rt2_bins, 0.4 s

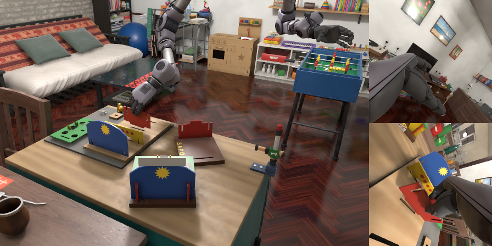R 242 -611 886, -33 -35 -88, 71 -70 0, 1, tips 15 39 125, 21 56 125, 5 55 126, -12 41 58, -27 38 53. L 431 186 1213, 83 -52 -18, -55 -81 -21, 96, tips 15 12 123, 26 -105 124, 5 -106 125, -16 -106 122, -40 -102 103. Base. Camera 1418 -762 1443, -85 27 -46, 29 96 2

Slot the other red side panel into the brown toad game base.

0 139 135 129 128 128 132 255 128 128 128 128 128 128 128 128 128 128 129 127 128 129 127 128 128 128 128 128 128 0 128 128 128 128 128 128 128 128 128 128 128 128 128 128 128 128 128 128
